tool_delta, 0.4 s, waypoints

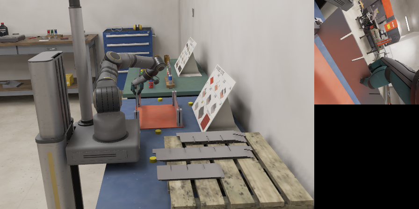R -130 523 1749, -11 94 32, -99 -9 -8, 0, tips 12 34 104, 20 45 105, 5 44 105. Base. Camera 1444, -1 32 95, 100 3 0

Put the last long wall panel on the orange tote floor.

R504499513t501512496i499495498m500495497 B500500500
